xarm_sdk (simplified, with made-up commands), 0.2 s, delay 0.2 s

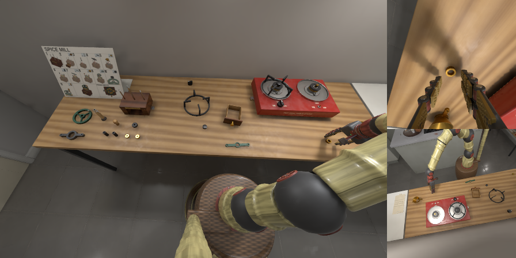R 390 -568 41, 24 -25 -94, 84 53 7, 44. Base. Camera 40 188 736, 47 3 -88, 5 -100 0
arm.set_servo_cartesian([389.9, -567.8, 41.1, 175.6, 19.8, 120.7])
arm.set_gripper_position(282)
base.move(0.0, 0.0, 0.0)

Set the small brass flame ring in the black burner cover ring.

arm.set_servo_cartesian([390.2, -567.6, 27.8, 175.5, 20.2, 120.7])
base.move(0.0, 0.1, 0.0)
